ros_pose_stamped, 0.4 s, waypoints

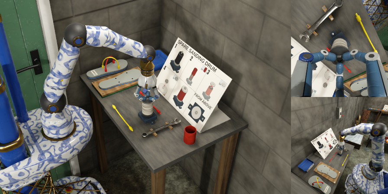R 475 -113 123, 1 -1 -100, -36 93 -1, 18, tips 0 -17 132, 15 7 132, -13 9 131. Base. Camera -240 -1244 1248, 41 65 -64, 85 -53 0
pose: {position: {x: 0.4748, y: -0.1134, z: 0.1234}, orientation: {x: -0.181, y: 0.983, z: -0.004, w: 0.002}}
gripper: {position: 0.0176}
thumb: {thumb_x: 0.0000, thumb_y: -0.0173, thumb_z: 0.1319}
index: {index_x: 0.0154, index_y: 0.0075, index_z: 0.1322}
middle: {middle_x: -0.0135, middle_y: 0.0087, middle_z: 0.1312}
base: {forward: 0.0000, left: 0.0000, turn_left: 0.000}

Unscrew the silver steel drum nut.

pose: {position: {x: 0.4751, y: -0.1131, z: 0.1224}, orientation: {x: 0.218, y: 0.976, z: -0.002, w: 0.004}}
gripper: {position: 0.0257}
thumb: {thumb_x: 0.0000, thumb_y: -0.0212, thumb_z: 0.1324}
index: {index_x: 0.0188, index_y: 0.0099, index_z: 0.1327}
middle: {middle_x: -0.0181, middle_y: 0.0100, middle_z: 0.1322}
